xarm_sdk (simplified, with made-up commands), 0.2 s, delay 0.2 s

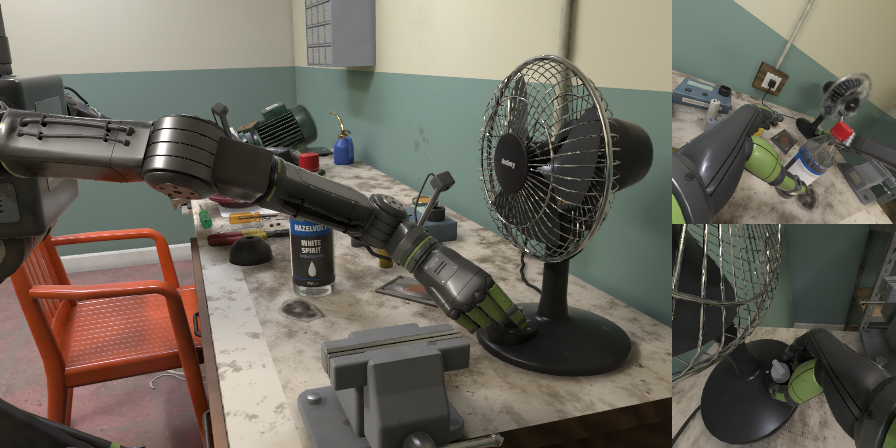R 750 -398 52, 72 -1 -69, 3 -100 4, 26, tips 15 18 124, 15 75 125, 7 43 74, -10 40 66, -22 39 59. L 504 -4 181, 17 -93 -34, -98 -14 -11, 96, tips 15 12 123, 21 -106 124, 4 -106 125, -12 -107 121, -28 -103 103. Camera 368 -1096 409, 19 94 -28, 98 -21 -3
right.set_servo_cartesian([750.3, -398.0, 51.9, 176.6, -46.2, 4.3])
right.set_gripper_position(231)
right.move_thumb(15.3, 18.1, 124.3)
right.move_index(15.3, 75.2, 125.4)
right.move_middle(6.6, 43.2, 73.8)
right.move_ring(-9.8, 39.9, 66.0)
right.move_little(-21.7, 39.4, 59.4)
left.set_servo_cartesian([503.7, -3.5, 181.0, -161.8, -69.3, -99.0])
left.set_gripper_position(850)
left.move_thumb(15.1, 12.3, 122.7)
left.move_index(21.0, -106.0, 124.1)
left.move_middle(4.0, -106.4, 125.4)
left.move_ring(-12.4, -106.7, 121.4)
left.move_little(-27.9, -103.1, 102.9)

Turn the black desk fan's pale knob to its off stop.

right.set_servo_cartesian([750.3, -396.3, 51.7, 176.5, -49.6, -6.5])
right.move_thumb(15.5, 17.7, 124.3)
right.move_index(15.2, 76.1, 125.4)
right.move_middle(6.6, 43.4, 73.5)
right.move_little(-21.5, 39.4, 59.5)
left.set_servo_cartesian([503.8, -3.3, 181.0, -161.7, -69.3, -99.0])
left.move_thumb(15.2, 12.3, 122.6)
left.move_index(21.0, -106.7, 123.7)
left.move_middle(4.1, -107.2, 125.0)
left.move_ring(-12.3, -107.0, 121.3)
left.move_little(-28.1, -104.3, 102.6)
